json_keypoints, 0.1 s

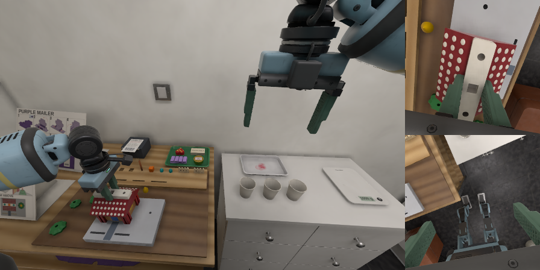R 426 -72 441, 0 0 -100, 0 -100 0, 110. L 389 384 144, 0 0 -100, -99 -15 0, 26. Base. Camera 141 19 580, 82 18 -54, 21 -98 0
{"right": {"points": [426.1, -72.4, 561.0, 426.3, -7.3, 441.1, 426.1, -137.3, 441.0]}, "left": {"points": [389.4, 384.3, 263.6, 366.7, 380.3, 143.7, 411.9, 387.3, 143.6]}, "base": [0.0, 0.0, 0.000]}

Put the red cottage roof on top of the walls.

{"right": {"points": [425.7, -72.7, 561.3, 425.9, -7.6, 441.4, 425.7, -137.6, 441.2]}, "left": {"points": [389.3, 384.3, 261.6, 371.6, 381.0, 141.6, 406.9, 386.5, 141.6]}, "base": [-0.1, 0.1, 0.000]}
